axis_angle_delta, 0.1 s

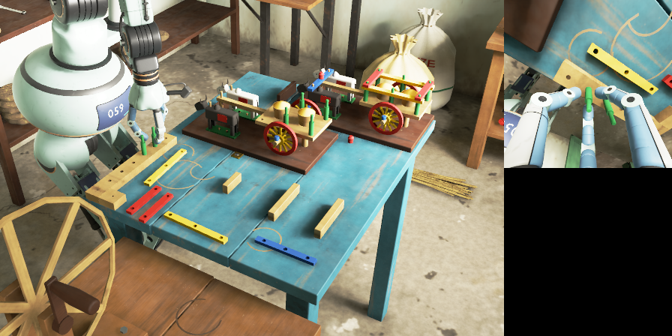R 272 -123 53, 1 -1 -100, 7 -100 1, 25, tips 0 -21 146, 18 10 147, -18 10 147. Base. Camera 1123 -1082 849, -41 70 -58, 86 51 -1

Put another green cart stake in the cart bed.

position: 0.0 0.0 0.0; gripper: 1.5; thumb: 0.0 0.5 0.0; index: -0.5 -0.3 0.0; middle: 0.4 -0.3 0.0
